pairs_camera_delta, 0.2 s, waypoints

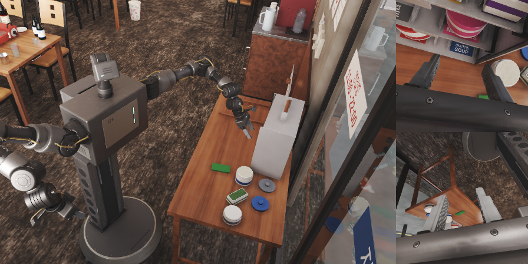R -449 294 1170, 19 44 88, -82 -42 39, 46. L 306 2 1842, 50 77 40, -32 59 -74, 70. Base. Camera 1411, 7 -75 -66

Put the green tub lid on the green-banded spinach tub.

R: position x=+0 y=+0 z=+0 rotation rx=+0.0 ry=+0.1 rz=-0.1 | L: position x=-75 y=+74 z=+5 rotation rx=+4.9 ry=-13.1 rz=+9.9
